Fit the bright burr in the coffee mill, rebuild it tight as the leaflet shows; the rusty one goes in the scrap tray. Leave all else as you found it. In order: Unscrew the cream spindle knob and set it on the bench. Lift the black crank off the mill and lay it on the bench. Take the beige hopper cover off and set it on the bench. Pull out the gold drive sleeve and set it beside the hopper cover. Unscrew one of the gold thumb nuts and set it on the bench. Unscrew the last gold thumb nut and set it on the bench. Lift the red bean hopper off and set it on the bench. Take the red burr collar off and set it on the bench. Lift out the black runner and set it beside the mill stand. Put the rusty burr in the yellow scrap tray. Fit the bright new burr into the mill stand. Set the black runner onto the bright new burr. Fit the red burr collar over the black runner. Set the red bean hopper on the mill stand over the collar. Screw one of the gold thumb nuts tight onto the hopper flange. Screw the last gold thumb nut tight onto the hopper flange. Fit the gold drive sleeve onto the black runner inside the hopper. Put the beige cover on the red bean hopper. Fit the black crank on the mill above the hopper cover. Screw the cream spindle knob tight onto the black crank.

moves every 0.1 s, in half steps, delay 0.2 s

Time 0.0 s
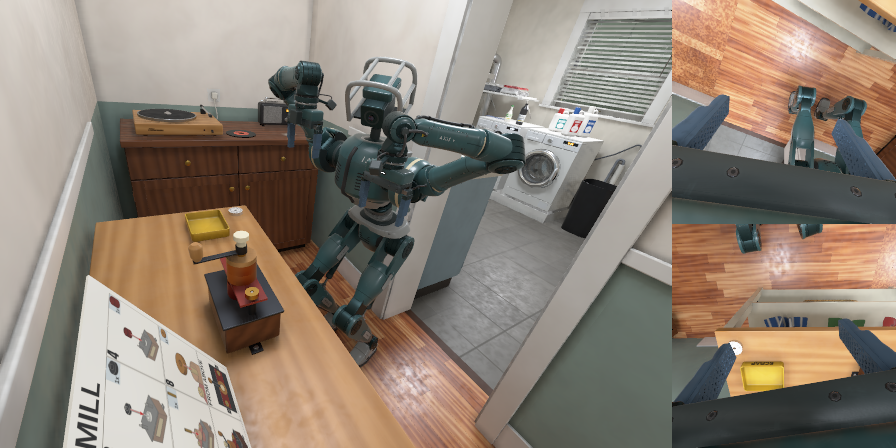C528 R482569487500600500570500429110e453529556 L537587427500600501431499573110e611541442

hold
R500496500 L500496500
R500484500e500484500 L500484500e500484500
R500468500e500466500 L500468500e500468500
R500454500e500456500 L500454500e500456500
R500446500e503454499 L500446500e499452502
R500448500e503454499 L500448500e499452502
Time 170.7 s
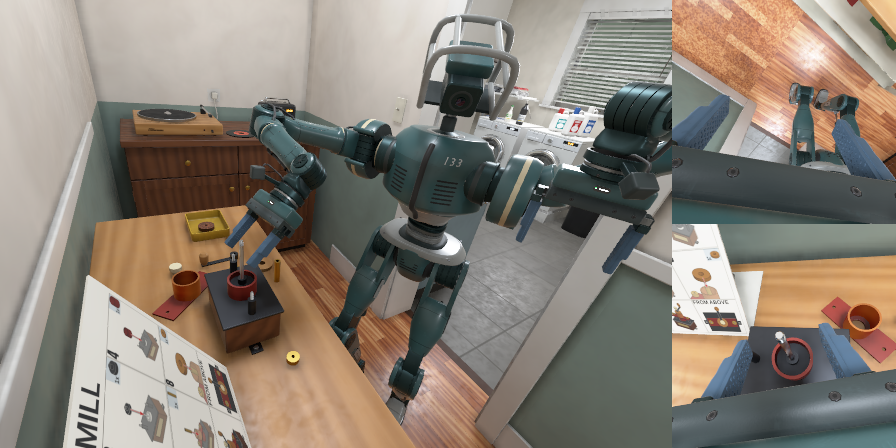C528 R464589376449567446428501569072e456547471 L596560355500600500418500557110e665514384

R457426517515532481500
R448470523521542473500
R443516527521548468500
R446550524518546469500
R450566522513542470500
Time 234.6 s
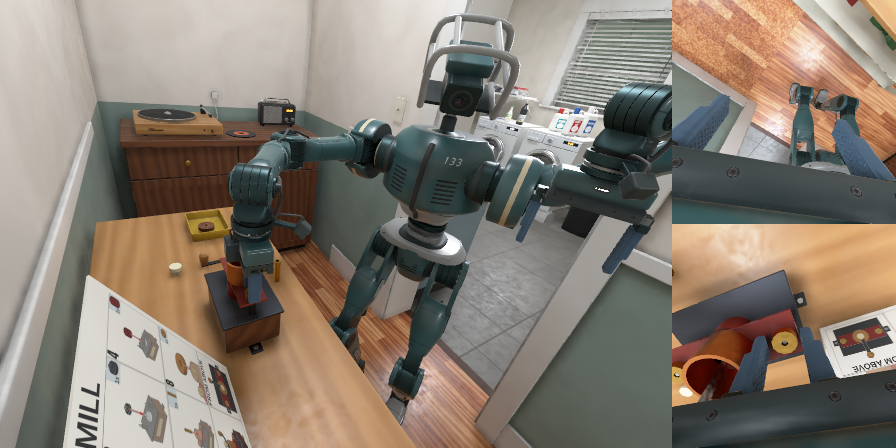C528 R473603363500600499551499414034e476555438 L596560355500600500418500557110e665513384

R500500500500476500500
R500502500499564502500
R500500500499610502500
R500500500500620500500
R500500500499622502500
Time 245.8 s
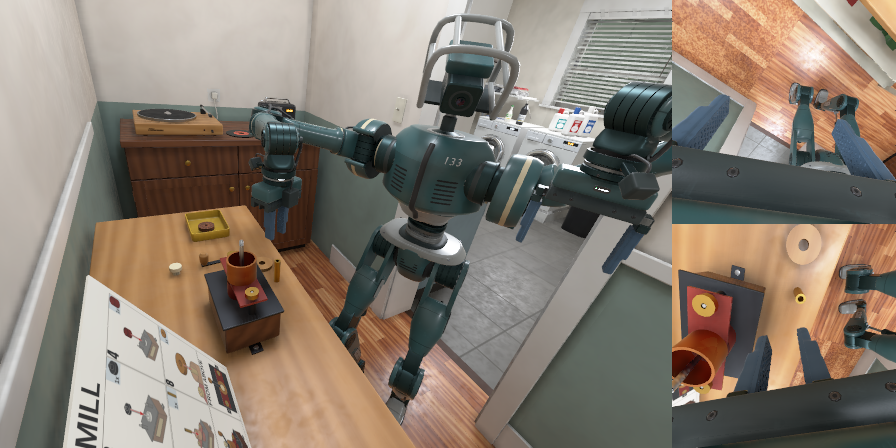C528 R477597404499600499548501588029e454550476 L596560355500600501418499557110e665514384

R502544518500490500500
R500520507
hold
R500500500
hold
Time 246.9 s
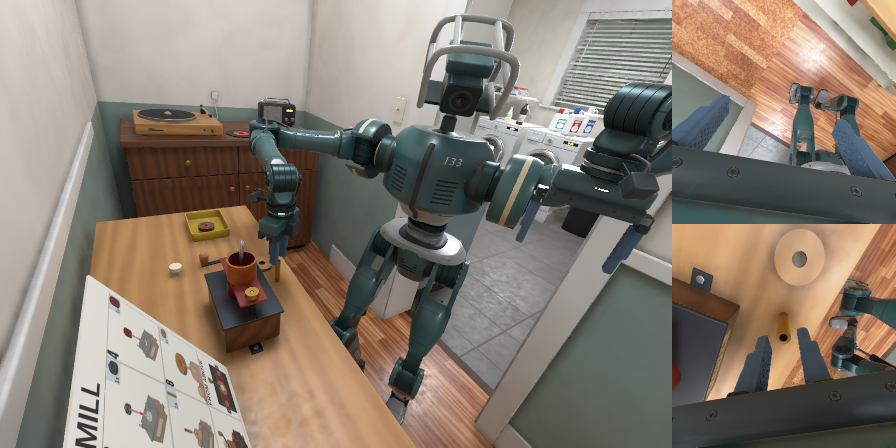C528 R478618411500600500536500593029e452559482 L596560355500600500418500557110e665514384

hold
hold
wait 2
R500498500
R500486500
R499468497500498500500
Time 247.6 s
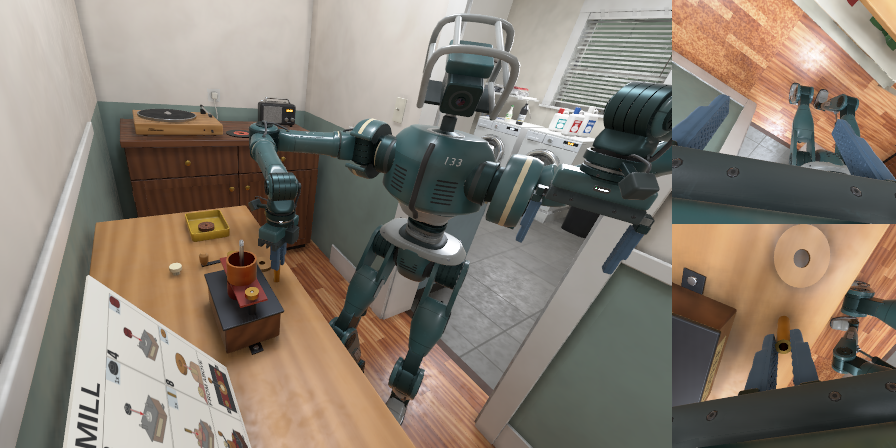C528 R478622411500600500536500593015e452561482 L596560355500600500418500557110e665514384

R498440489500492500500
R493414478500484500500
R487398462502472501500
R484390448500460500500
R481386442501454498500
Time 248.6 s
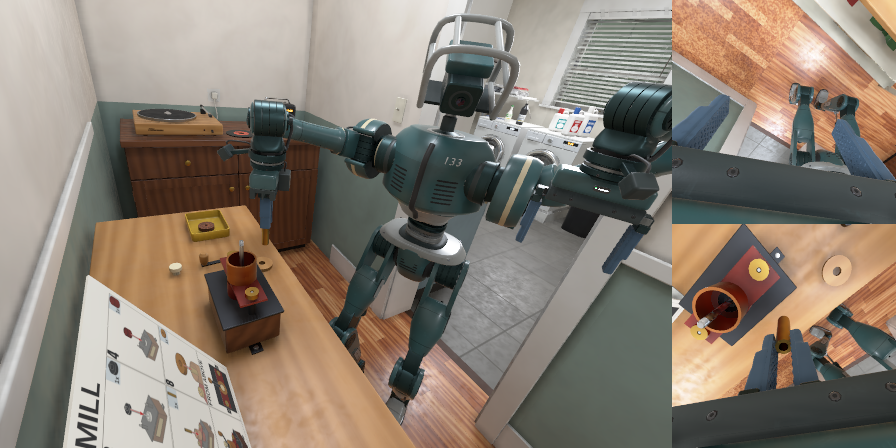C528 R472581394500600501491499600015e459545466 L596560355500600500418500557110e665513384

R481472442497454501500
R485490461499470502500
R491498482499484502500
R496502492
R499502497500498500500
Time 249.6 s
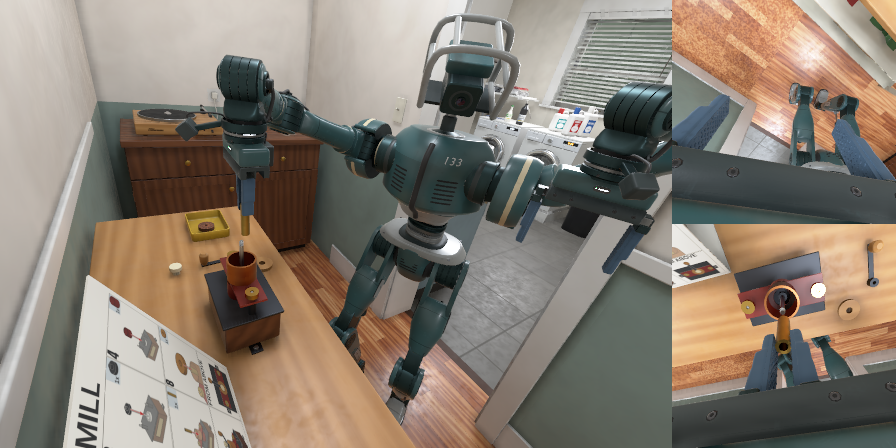C528 R467568378500600500448500585015e471536450 L596560355500600501418500557110e665513384

R489520495
R496516499
R500510500
hold
hold
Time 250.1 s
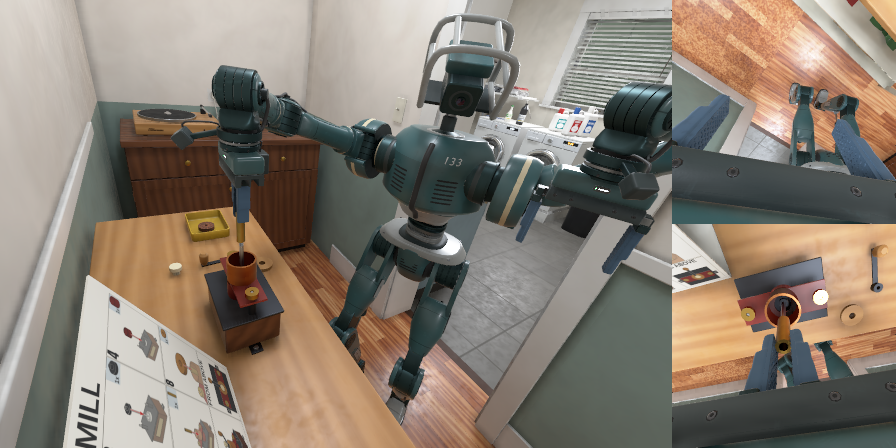C528 R465572377500600499448501585015e470538450 L596560355500600501418499557110e665513384

hold
R498506499
R498512496
R503512499
R508506503
R501504506
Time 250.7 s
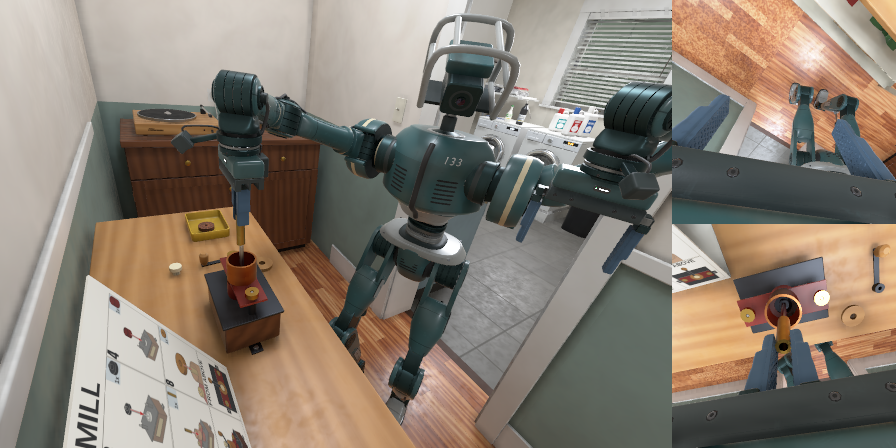C528 R465574377500600499448501585015e469539450 L597560355500600500418499557110e665513384

R494504506
R496506499
R497508493
R501510496
R502510501
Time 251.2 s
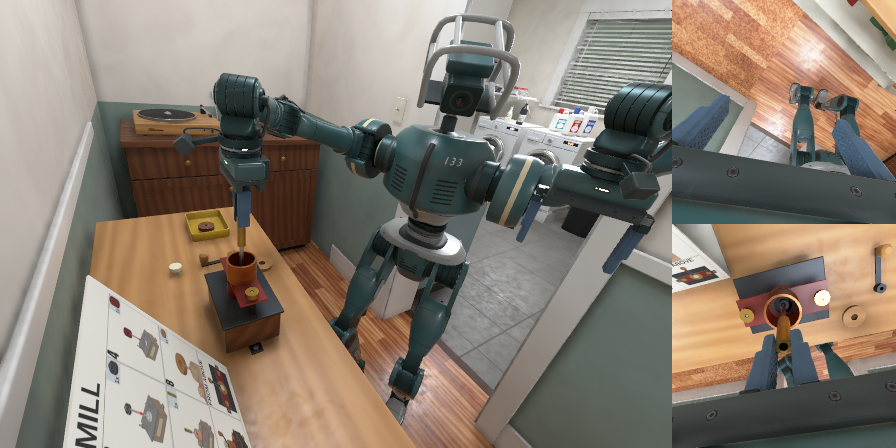C528 R465574377500600499448501585015e469539451 L597560355500600500418499557110e665513384

R501504503
hold
hold
R500512500
R500528500
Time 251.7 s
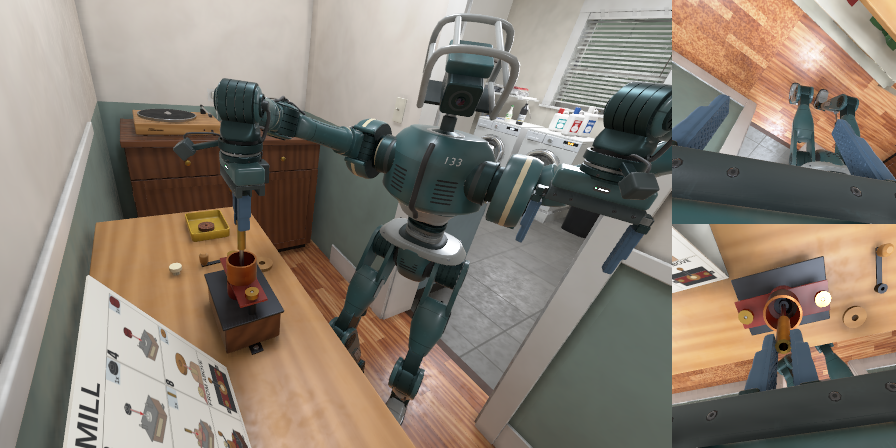C528 R465576377500600499448501585015e468540451 L596560355500600500418500557110e665513384

R500548500
R500560500
R500562500
R499554502
R502540501
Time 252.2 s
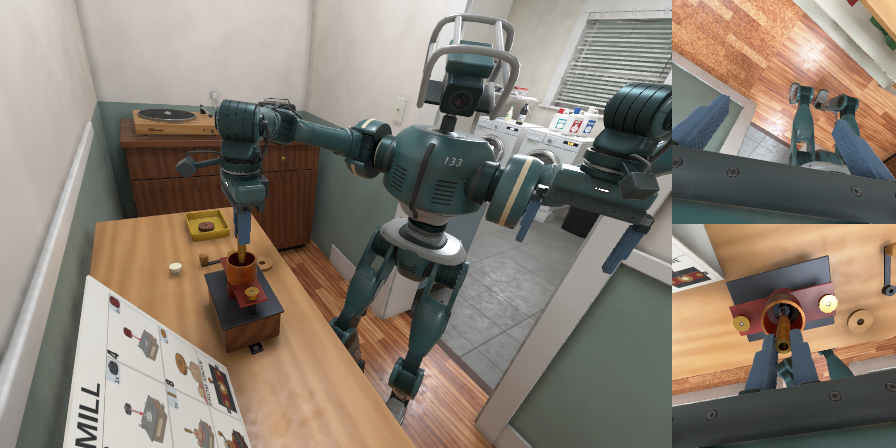C528 R465585377500600499448501585015e466544452 L596560355500600501418500557110e665513384

R500524500
R500510500
hold
hold
R500502500501500498514
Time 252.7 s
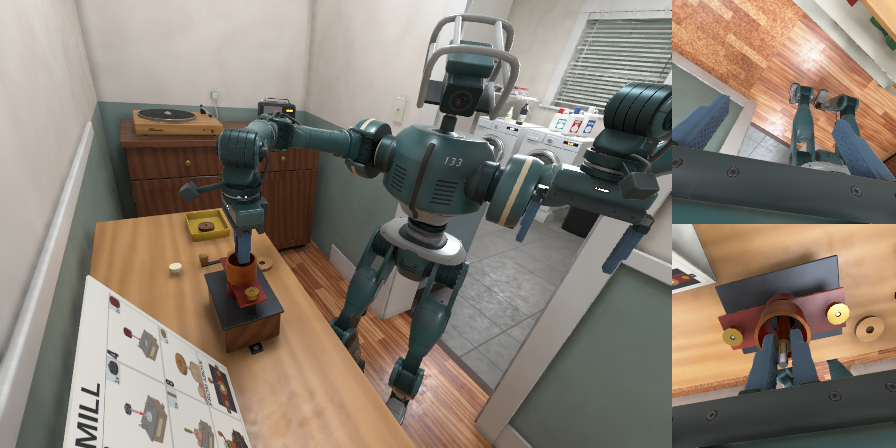C528 R465594377500600499448501586015e465549453 L597560355500600500418500557110e665513384

hold
hold
hold
R499496502
R499484502
R499464502
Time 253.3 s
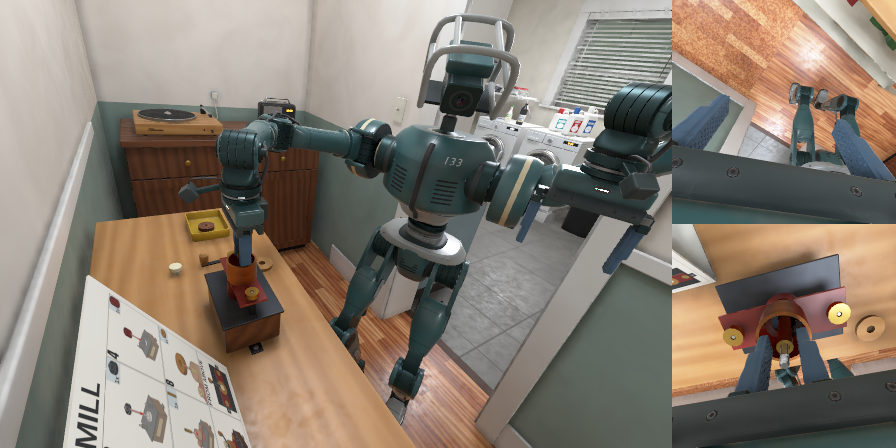C528 R465595377501600499448501586027e465549452 L597560355500600501418499557110e665513384

R499428504
R503408509
R502418530
R498438557500500500540
R498482578500500500540
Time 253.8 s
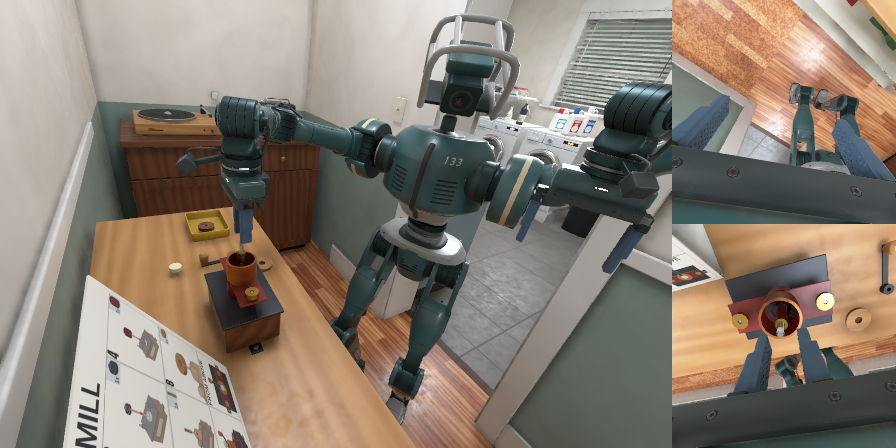C528 R465580379500600499448501585029e466543452 L597560355500600500418500557110e665513384

R498528585500500500539
R498568578
R498586571503500499500
R501602570
R501612575e477544578
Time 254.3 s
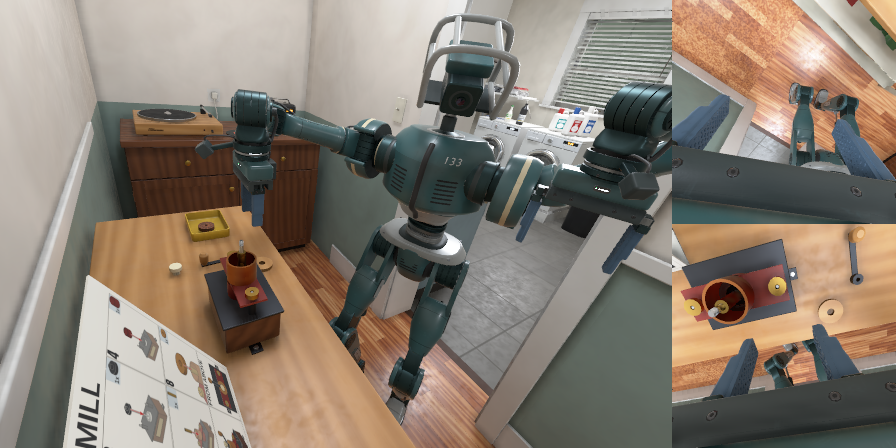C528 R465584398500600499448501585064e457544470 L596560355500600501418499557110e665514384

R500618579e482546582
R499614577e488542579
R499608569
R501598560
R501574542
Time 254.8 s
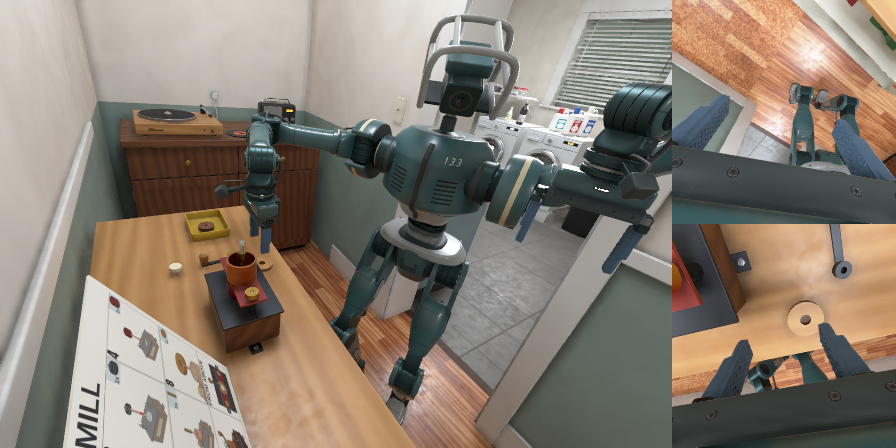C528 R465613418500600499448500586071e452556491 L596560355500600501418499557110e665514384

R499546519
R501524506
hold
hold
hold
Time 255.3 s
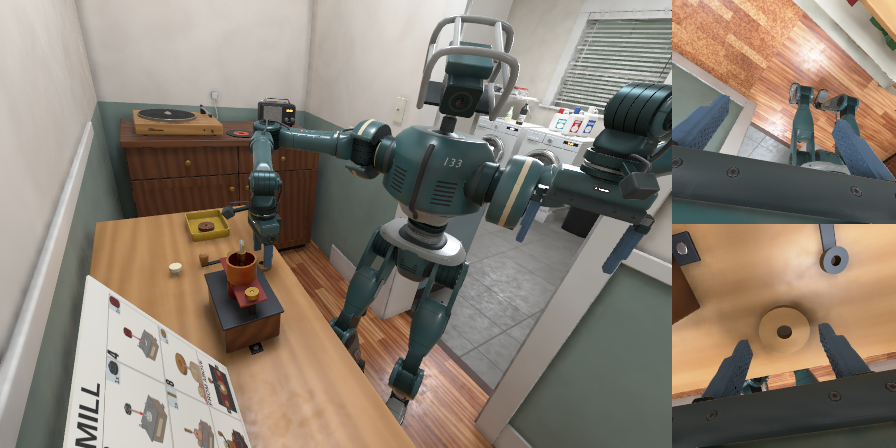C528 R465628425500600499448500586071e451562499 L596560355500600501418499557110e665514384

hold
R498512499
R498526499
R499532502
R501528503500500500460
R500518500502500501460
R500506500500500500460
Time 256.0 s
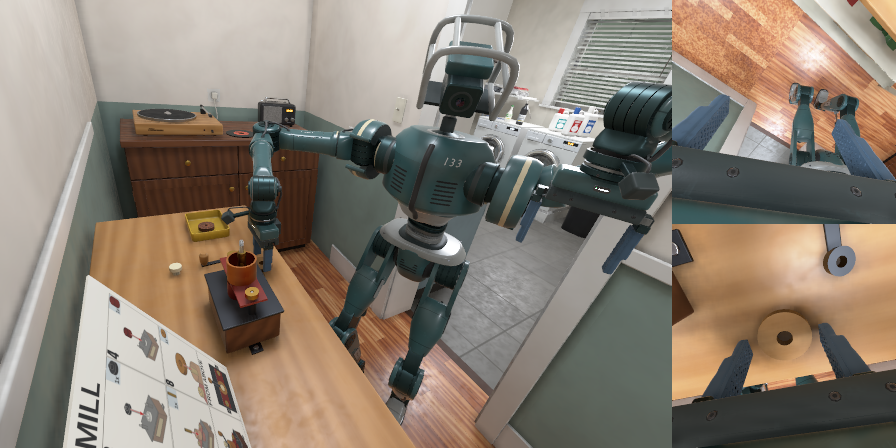C528 R465632425500600500448500586071e452564498 L596560355500600501418500557110e665514384

R500500500500500500460
R500500500500500500490
R500500500500500500490
R500498500500500500490
R500484500
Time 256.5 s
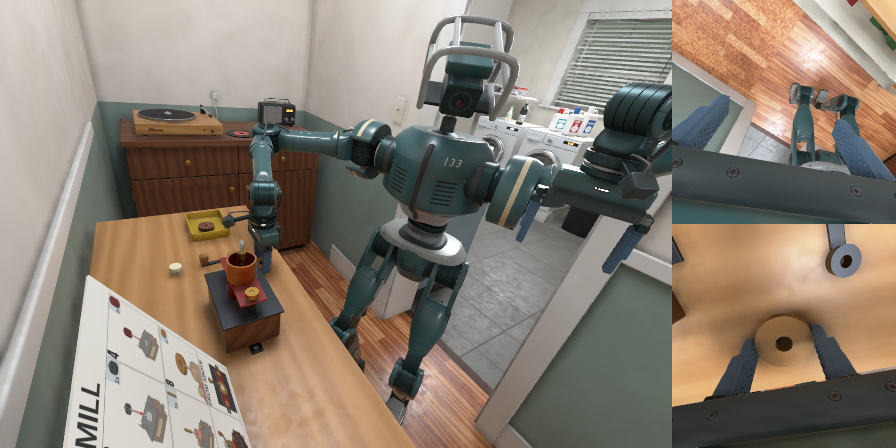C528 R465634425500600500448500586057e452565498 L596560355500600500418500557110e665514384

R499464497
R501432488
R501406474e501464481
R501390452
R499386432
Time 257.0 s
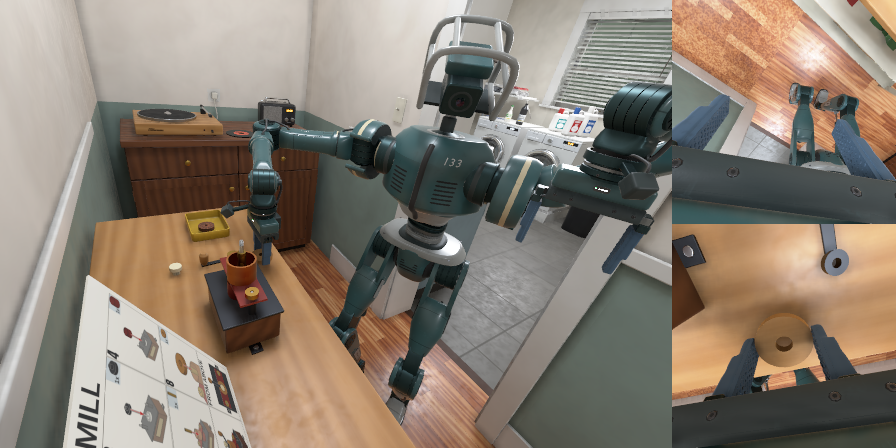C528 R465624424500600500448500586057e451562498 L596560355500600500418500557110e665514384

R500386421
R501386419
R501386419
R499390418
R500404411
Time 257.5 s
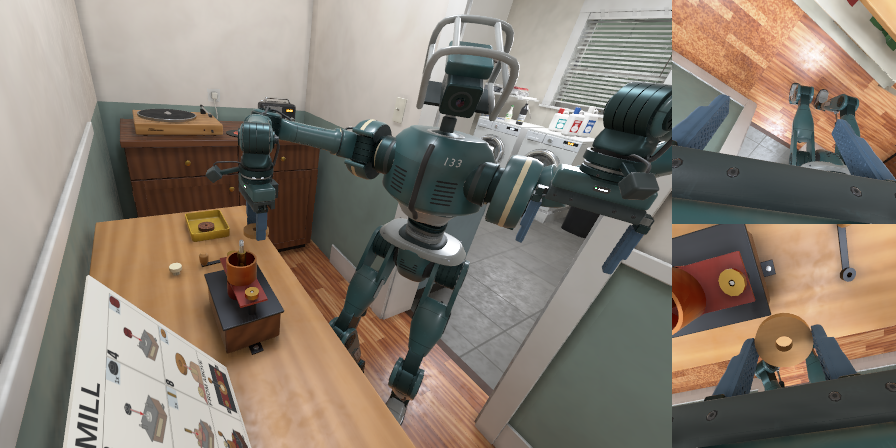C528 R465594405500600500448500585057e453551481 L596560355500600500418500557110e665514384

R501422402
R501462409
R499500422
R496540452
R497560476
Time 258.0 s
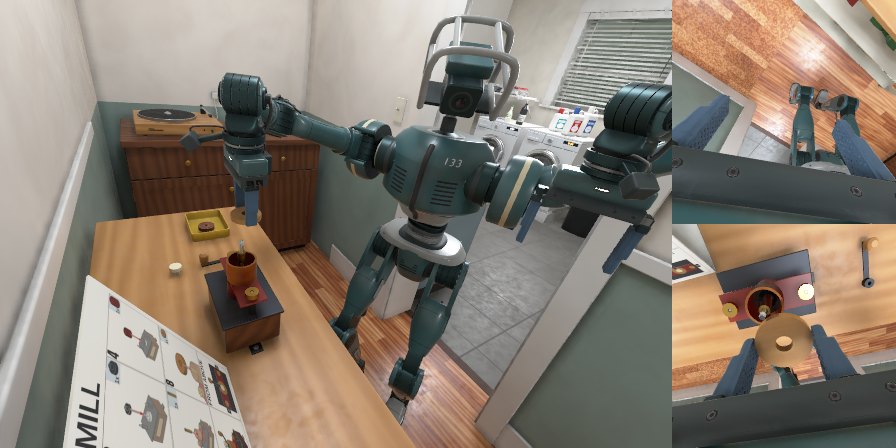C528 R465575382500600501448500585057e465540456 L597560355500600500418500557110e665514384

R498558492
R498544499
R500524500
R500512500
hold
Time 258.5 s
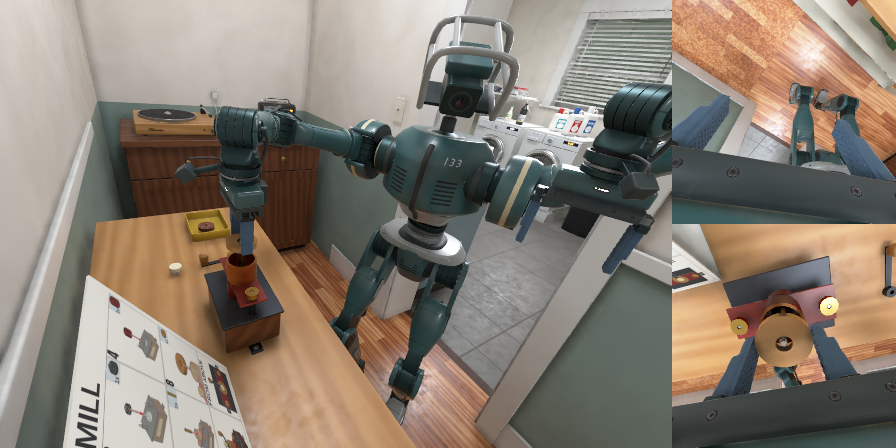C528 R465587377500600500448500585057e467545451 L596560355500600500418500557110e665514384

hold
hold
R498508499498500499500
R498518499e496500507
R498520499e497502505
R500514500
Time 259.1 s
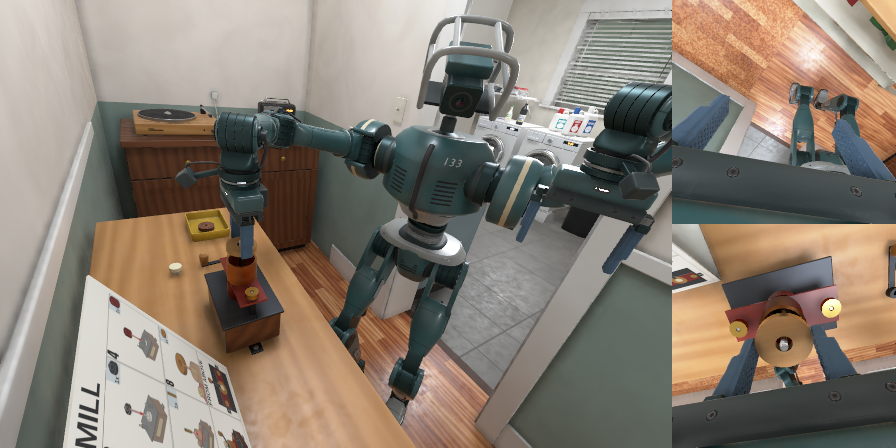C528 R465588377500600500448501585057e466546451 L597560355500600501418499557110e665514384

R500508500
hold
hold
R500508500
R500514500
R500516500
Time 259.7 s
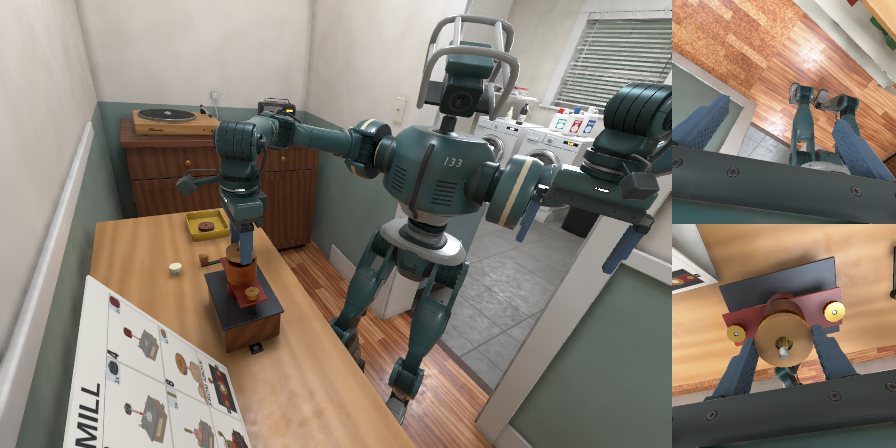C528 R465591377500600499448501585057e466547452 L596560355500600501418499557110e665514384

R502514501
hold
hold
R500500500500500500500
hold
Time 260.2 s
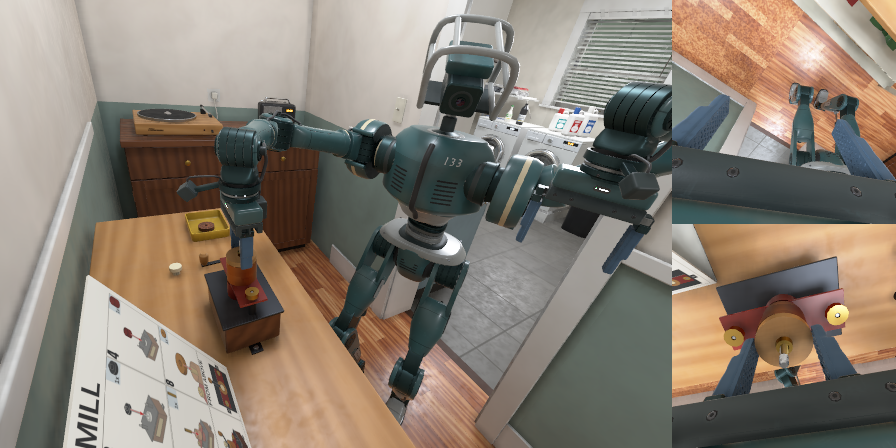C528 R465594377500600499448501585057e465548452 L597560355500600500418499557110e665514384

hold
hold
R500500500500500500514
hold
hold
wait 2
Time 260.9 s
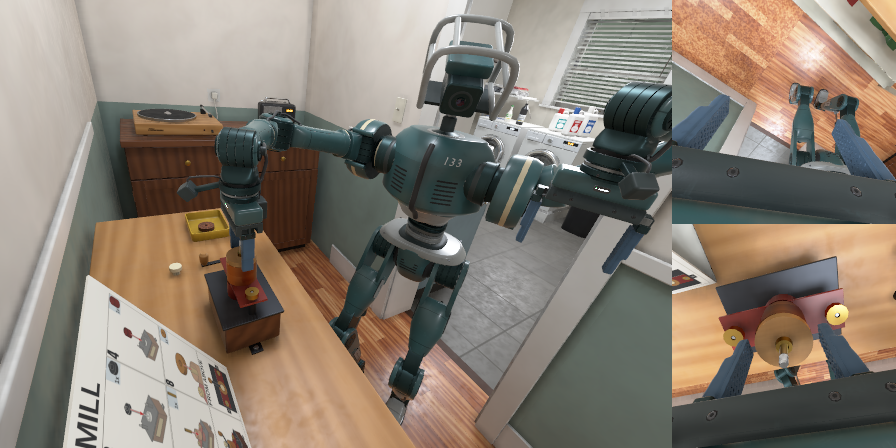C528 R465594377500600499448501585071e465548452 L596560355500600501418500557110e665514384

R500490500
R500476500
R499448502
R498426506
R491420525
R481434550500500500464
